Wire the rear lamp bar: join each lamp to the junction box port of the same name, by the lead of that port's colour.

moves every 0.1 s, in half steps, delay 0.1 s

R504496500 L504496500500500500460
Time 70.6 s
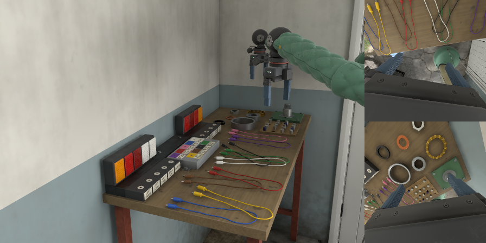C517 R602590739500600500573500568110e718582716 L582580557500600500573500568110e629550443

L489508491502512504460
L469526478505532508460
L450542465507552512460
L439550460507568518460
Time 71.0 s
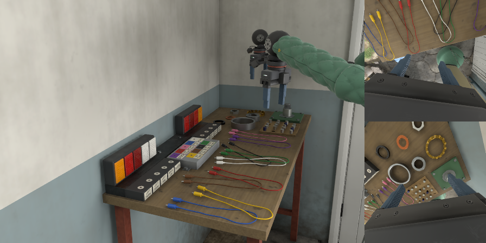C517 R602590739500600500573500568110e718582716 L577584555497600502583501556061e631551441

L437552458505578522475e537496478
L435552458504584526500e535488476
L435550460502588530500e533486478
L438546464500588532500e527486480
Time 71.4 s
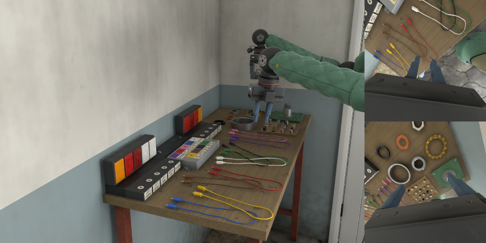C517 R602590739500600500573500568110e718582716 L564595546486598511599514504028e642552436

L440546464496588536500e523482480
L442544464494586538500e517478483
L444542464490586539500
L442542464487586543500
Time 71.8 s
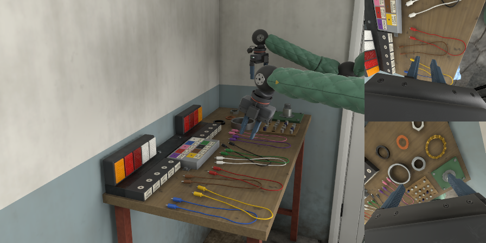C517 R602590739500600500573500568110e718582716 L550605538472593522576535445028e649549431

L442542466485582545500
L442544464481582547500
L442544464479578547500e490490501
L442544466477572548500e486502507
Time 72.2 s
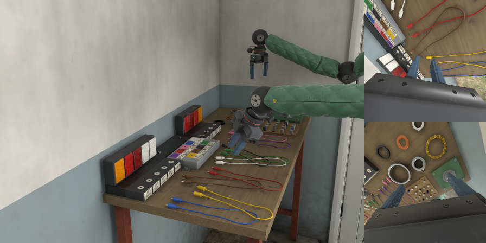C517 R602590739500600500573500568110e718582716 L538615531459586531518541411028e651543428

L444548470477566548500e464472506
L448550475477560544500e440446508
L453550481479554541500
L459556491478548539500
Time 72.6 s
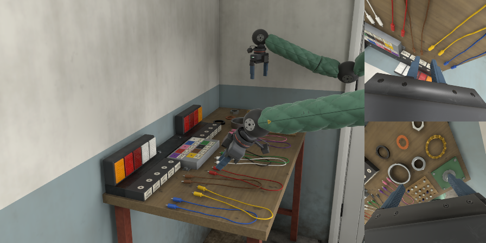C517 R602590739500600500573500568110e718581716 L526626525450577539465523409028e647538428

L466560500480540535500
L476552508486528525500
L487538509491516515500
L495522508
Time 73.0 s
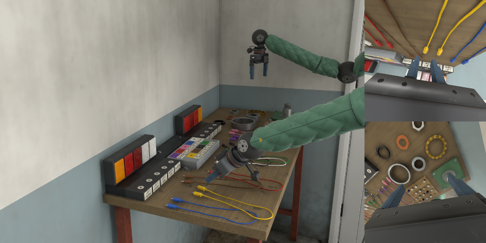C517 R602590739500600500573500568110e718582716 L519638525444571543440502420028e636534432

L500510504498502502500
L504502502
L504498500
hold
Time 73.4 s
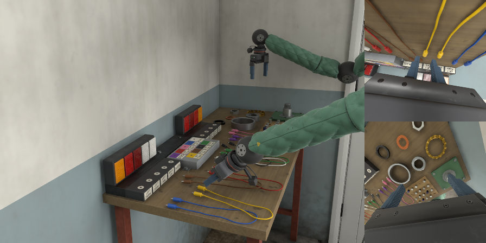C517 R602590739500600500573500568110e718582716 L518641526444570544439500421028e634536434

hold
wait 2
L506492500
hold
hold
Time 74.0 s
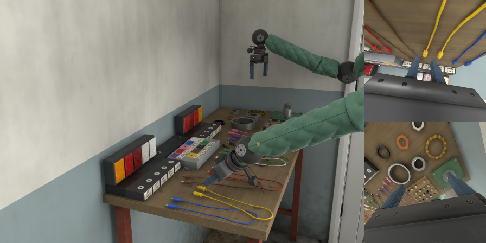C517 R602590739500600500573500568110e718582716 L518641526444570543439500421028e634535434

L504496502
hold
hold
L493506510
L477522522
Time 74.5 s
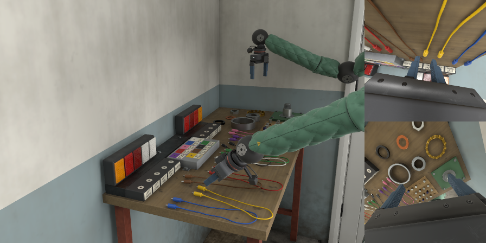C517 R602590739500600500573500568110e718582716 L518641526444570543439500421028e634536434

L470530526500498500500e437510542
L477528520e440500538
L489522513e452496531
L498512504e465494522
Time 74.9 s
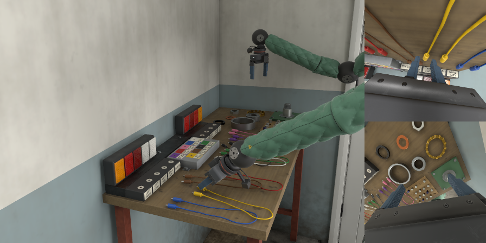C517 R602590739500600500573500568110e718582716 L513647530444570543439500420028e626538439

L504504502
hold
hold
R502498500 L504496500500500500472
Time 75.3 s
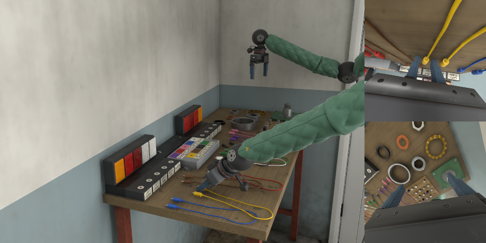C517 R602590739500600500573500568110e718582716 L512649531444570543439500420028e624538441

hold
hold
hold
hold
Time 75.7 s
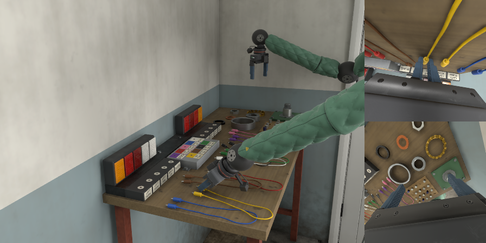C517 R602590739500600500573500568110e718582716 L512649531444571543439500420013e624538441

hold
hold
L504462502504498498500
L504426502508494493500
L507406508523476480500e485434491
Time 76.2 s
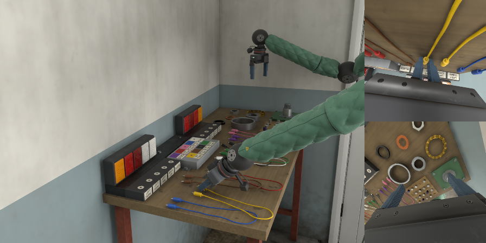C517 R602590739500600500573500568110e718582716 L512647531444570543440501420013e624536440

L511408511540458465500e509476487
L516418525551446455500e527522488
L523426543557440446500
L528456558557438444500
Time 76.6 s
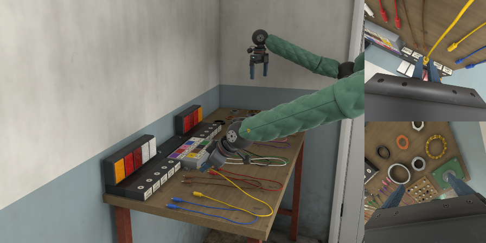C517 R602590739500600500573500568110e718582716 L513629533448571546466533412013e630531435

L531484570556436440500
L521502577554436440500
L511504581552434437500
L501504576550436435500
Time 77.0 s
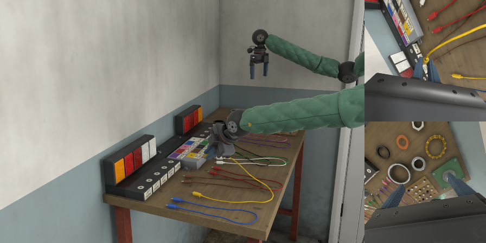C517 R602590739500600500573500568110e718582716 L518624547455572553526568431013e633544437

L493502575548436435500
L483500575546434433500
L477498576542436431500
L475498576540438433500
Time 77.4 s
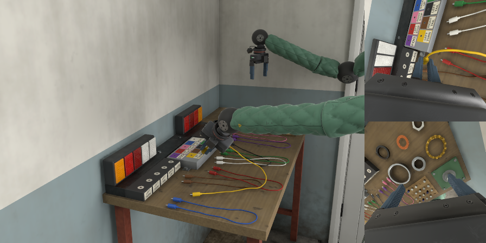C517 R602590739500600500573500568110e718582716 L515626563462572559580557481013e627556447

L473500578536440436500
L471504580530448442500
L469506578523460454500
L476516564516474471500
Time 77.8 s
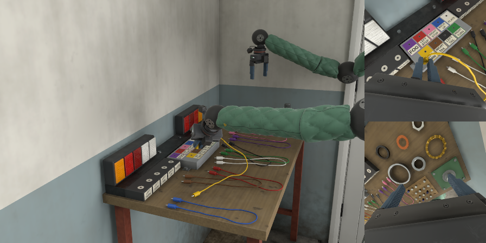C517 R602590739500600500573500568110e718582716 L509627579470571563595515528013e619567460

L487526541
L495524518
L500514504
hold
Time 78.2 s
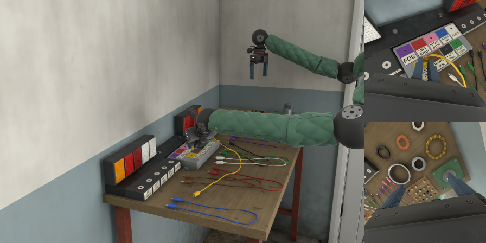C517 R602590739500600500573500568110e718582716 L505632589472571565592500540013e615574470

hold
L504496498
hold
L504496500500498500500
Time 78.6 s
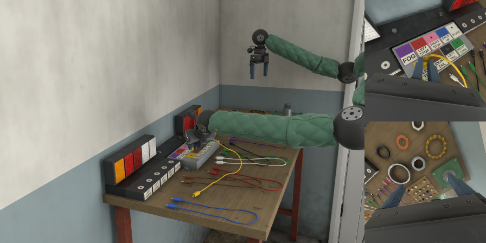C517 R602590739500600500573500568110e718582716 L505633589472570565592500539013e615575470

hold
L502498498
L500502498500500498500
L500506498
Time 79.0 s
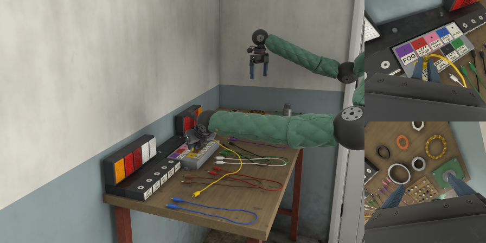C517 R602590739500600500573500568110e718582716 L504634589472571565592500540013e615575470

L500506500
L502506500
L502506500
L504510500
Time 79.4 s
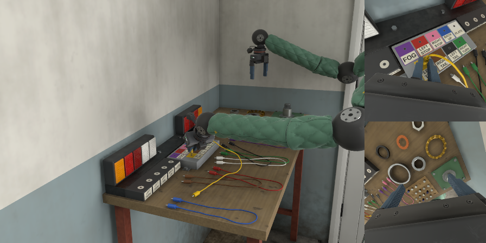C517 R602590739500600500573500568110e718582716 L504636589472571565592499540013e615576471

L504514500
L502518500
L502522502
L502528502
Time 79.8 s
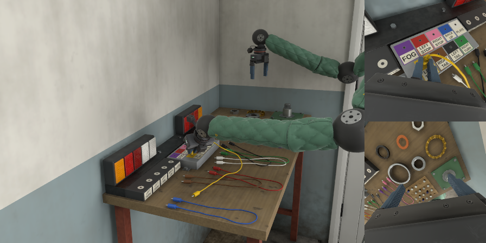C517 R602590739500600500573500568110e718582716 L504638589472570565592499540013e616578472

hold
L502516502
L502506500
L504500500
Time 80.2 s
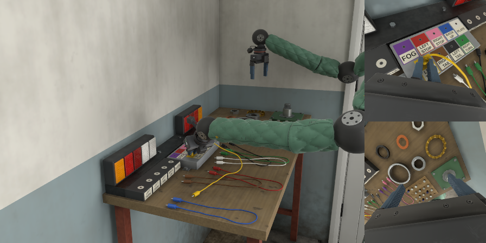C517 R602590739500600500573500568110e717581715 L504639589472570566592499540013e616579474

hold
L504498500
hold
hold
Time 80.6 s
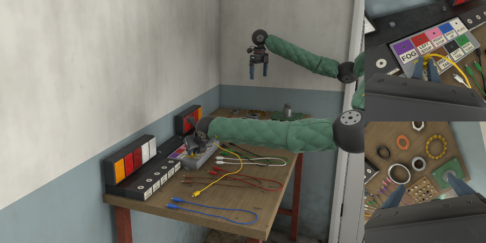C517 R602590739500600500573500568110e718582716 L504639589472570565592499540013e616578473

L504500500498500500515
hold
hold
hold
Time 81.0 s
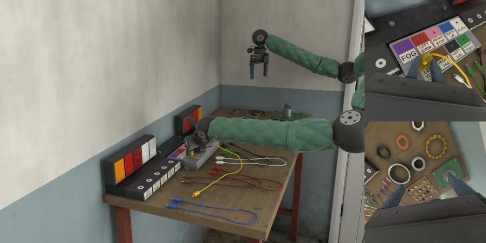C517 R602590739500600500573500568110e718582716 L504640589472571565592499540028e616578473

L505486492
L514464473
L519436457
L523406450496502502500
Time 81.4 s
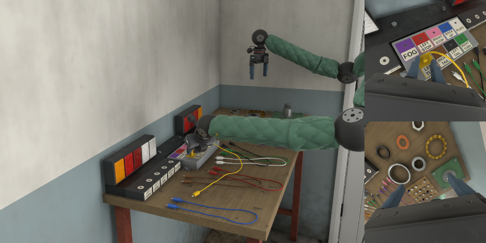C517 R602590739500600500573500568110e718582716 L505636586472571565592499540028e616576470

L521398449484504507500
L516414435461510519500
L513446421440516526500
L510484413427520525500
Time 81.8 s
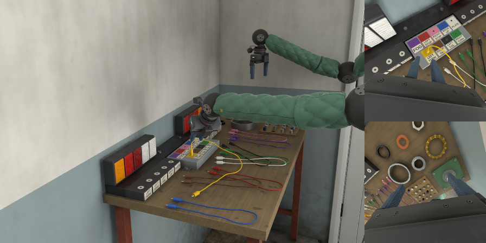C517 R602590738500600500573500568110e718582716 L509618574468579552593515534028e615557457

L510508409423522521500
L512522407421524515500e441394516
L514524409420524509500e438406530
L511522415426522505500e448446535
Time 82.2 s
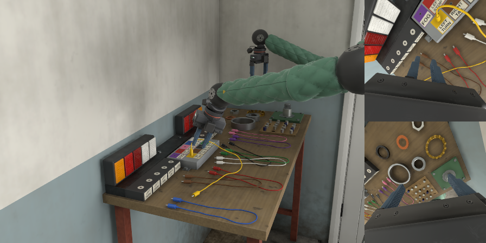C517 R602590739500600500573500568110e718582716 L511621554462592505592539499028e604528455

L507516423436520500500e474514532
L509520425436520496500e502584526
L511526423431520490500e506610532
L507538427431518486500e497604544
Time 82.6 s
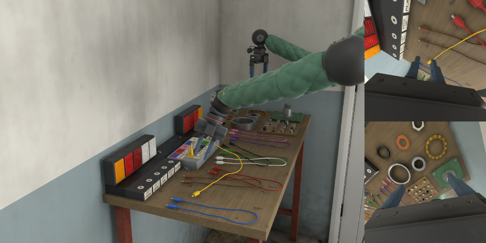C517 R602590739500600500573500568110e718582716 L512627539462587468591528469028e601533459

L502548434433516482500e492602555
L499550450445512484500e490592557
L498548466461508488500e491572549
L497534480480504493500
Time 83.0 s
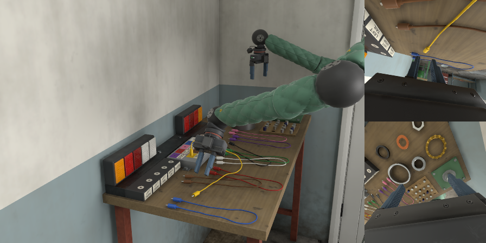C517 R602590739500600500573500568110e718582716 L511636528466574441589505455028e600544465

L499520490492502497500
L502506494
L504500496
hold
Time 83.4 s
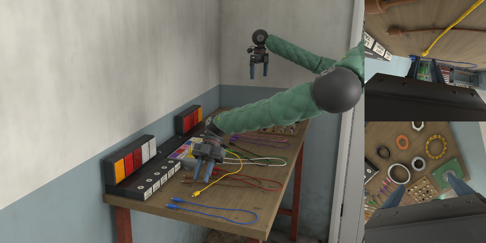C517 R602590739500600500573500568110e718582716 L510640526467571437588500453028e599548468

hold
hold
L497504492500512500500
L493510482500524502500
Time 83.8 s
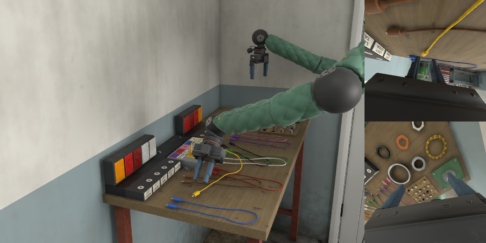C517 R602590739500600500573500568110e718582716 L510641526467571438588500453028e599549468

L492514474500532502500
L492516476500528500500
L491520479500518500500
L491524483
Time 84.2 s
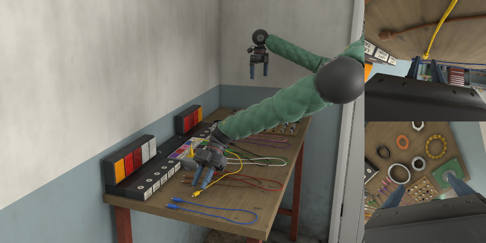C517 R602590739500600500573500568110e718582716 L508645522455571445577500436028e599541464

L493520488
L498510494
L502502496
hold
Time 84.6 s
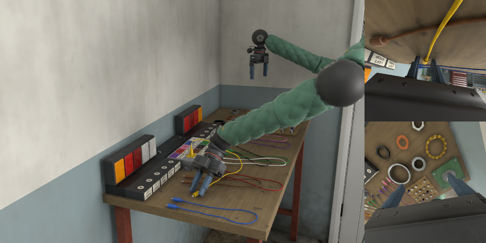C517 R602590739500600500573500568110e718582716 L506649520454571446576500435028e600543465

hold
L502496500500500500472
L502496500
hold
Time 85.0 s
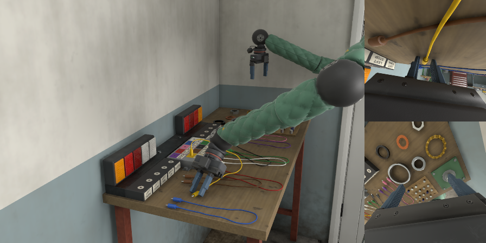C517 R602590739500600500573500568110e718582716 L506649520454571446576500435027e600543464

hold
hold
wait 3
L504462500502498502500
L502430500508496507500
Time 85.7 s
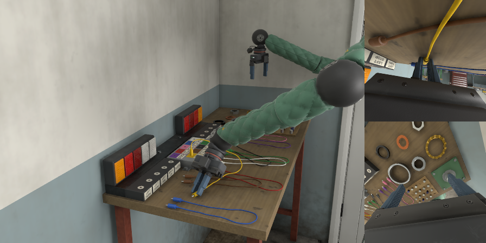C517 R602590739500600500573500568110e718582716 L506649520454571446576500435013e600543464

L496412500527484520500
L492420501548472531500
L480428501560464536500
L470438502564462536500
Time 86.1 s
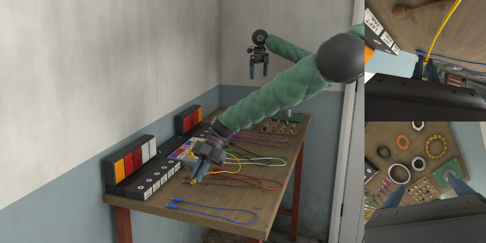C517 R602590739500600500573500568110e718582716 L505635520450573454581522446013e597523460

L458450501568458532500
L446462501576454529500
L440476502584452525500
L438488502586450523500
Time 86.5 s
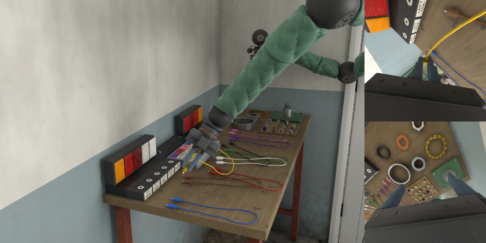C517 R602590739500600500573500568110e718582716 L496625521442578475581557491013e590494466

L438496500585450517500
L440502500587452508500
L440500500586454502500
L436500502586454496500
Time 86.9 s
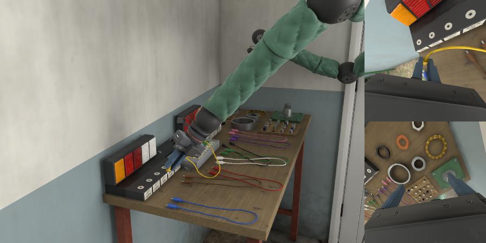C517 R602590739500600500573500568110e718582716 L482625521437578502566552554013e591494465

L440504500574460493500
L446506497556470494500
L452508497540480495500
L460512499526486498500
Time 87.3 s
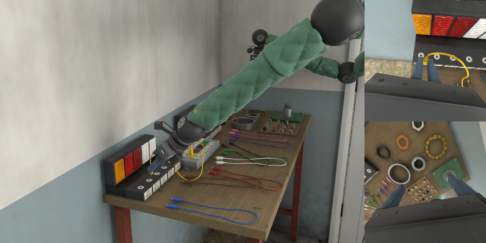C517 R602590739500600500573500568110e718582716 L468627521437573524547512588013e593507462

L470522500514492499500e517628509
L486526499
L500520496
L502504500500500502500
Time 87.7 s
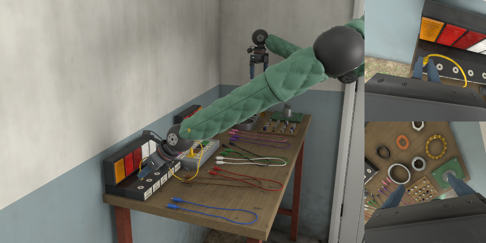C517 R602590739500600500573500568110e718582716 L460632521436571529541500591013e596524462

hold
hold
hold
L506502500
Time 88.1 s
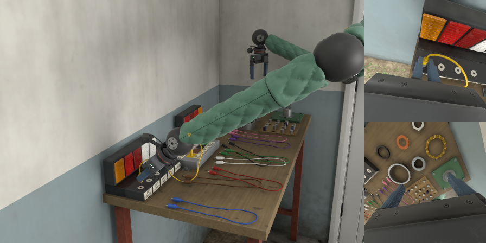C517 R602590739500600500573500568110e718582716 L460634521436571530542500591013e596527462

L504510500
L504514500
L504510500
L506512500
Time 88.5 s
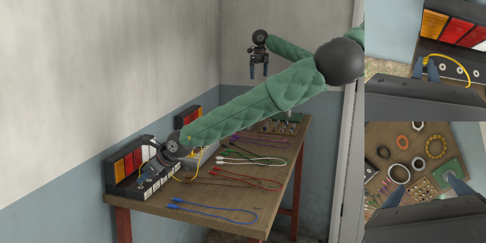C517 R602590739500600500573500568110e718582716 L459636521436571529542500591013e596530463

L506514500
L504520500
L502526502
L502526502
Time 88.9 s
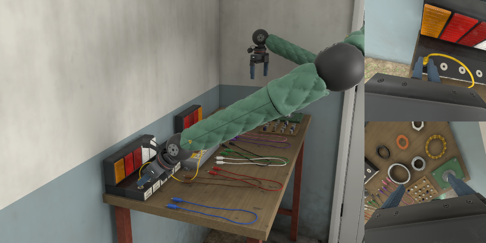C517 R602590739500600500573500568110e718582716 L459638521435570530542500591013e597534464

L502516500
L506506500
L506500498
L506498500
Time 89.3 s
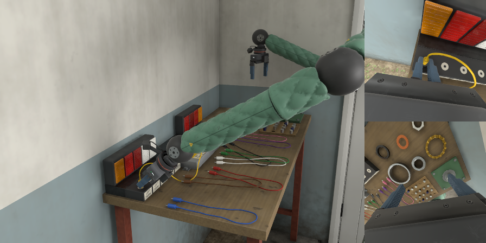C517 R602590739500600500573500568110e717581715 L459639521435570530541500591013e597536464

hold
hold
hold
L506498500500500500515
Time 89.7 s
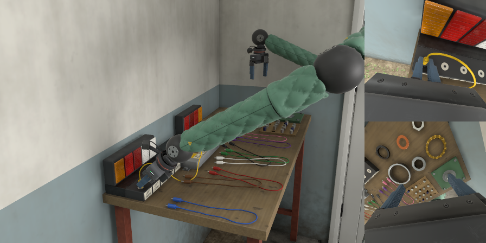C517 R602590739500600500573500568110e718582716 L459639521435570530542500591013e597535464

hold
hold
hold
L510488497500500500490
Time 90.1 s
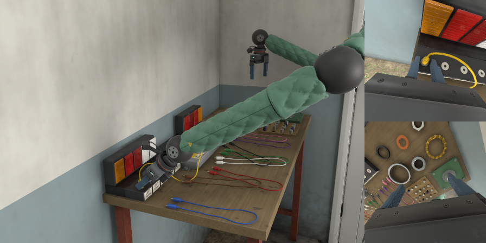C517 R602590739500600500573500568110e718582716 L459640521436571530542500591028e597535464

L527464488
L547438481
L551416479496502500500
L547410487494506500500
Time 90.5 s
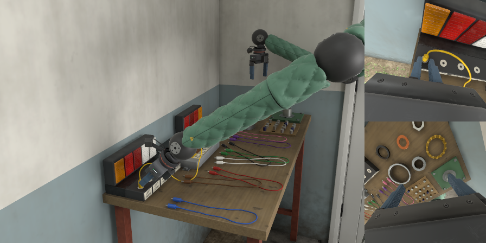C517 R602590739500600500573500568110e718582716 L463635519436571530542499591018e596523461

Re482490497 L552408493486516503500e479364517
L572414499471538510500
L592430502457560515500
L605460507453568517500
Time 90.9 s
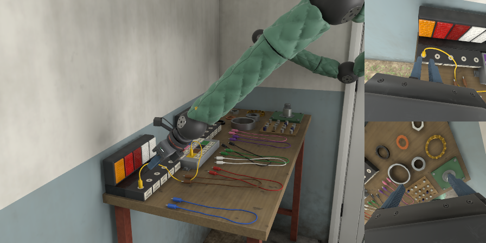C517 R602590739500600500573500568110e718582716 L472618517439573531555511583018e593490463

L607484511453570519500
L609500511451578521500
L609504509447586523500
L607508511449588523500
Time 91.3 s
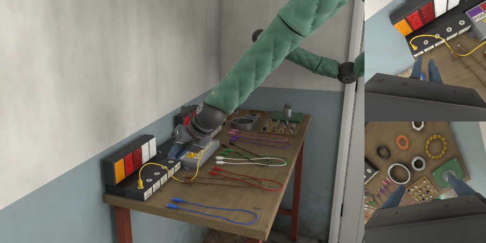C517 R602590738500600500573500568110e718582716 L491614518446576535583541539018e599478459

L599508514454586525500
L597508512456588525500
L593506508460588527500
L595506506462590527500e504488500
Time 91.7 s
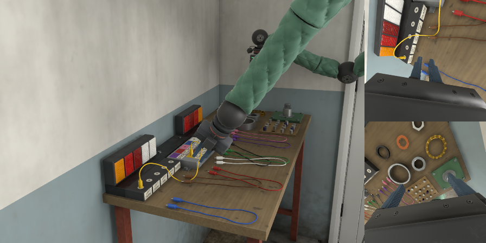C517 R602590739500600500573500568110e718582716 L511616521455581539575557468018e602471457

L595508508462594529500e504494498
L599506508462600531500e506490498
L605508509464606534500e506496496
L599506508470598532500e509502491
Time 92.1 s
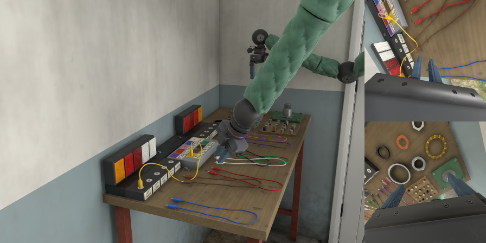C517 R602590739500600500573500568110e718582716 L529618523465584542526552419018e606467454

L595506508474594532500e509504489
L595508510478592531500
L597512512480592533500
L595526516484592533500
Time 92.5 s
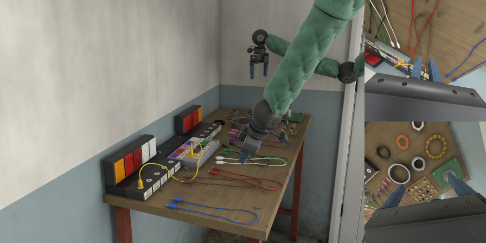C517 R602590739500600500573500568110e718582716 L549620525476586546456533416018e611466450

L589540518486588531500
L566560524490580529500
L536570526492566525500
L516566525495548516500
